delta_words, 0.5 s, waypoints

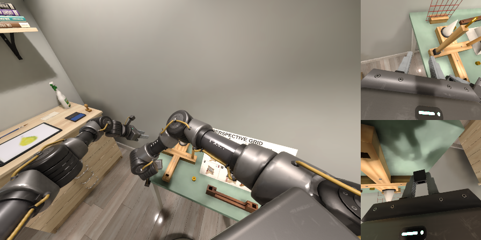R -161 679 415, -7 77 64, -99 0 -10, 26. L -234 573 550, 53 70 48, 67 0 -74, 43. Base. Head -23 39. Camera 1522, 0 63 78, 100 0 0

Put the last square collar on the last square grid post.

R right 61 up 133 away 14 cw 4 close 26 L right 0 B500500500
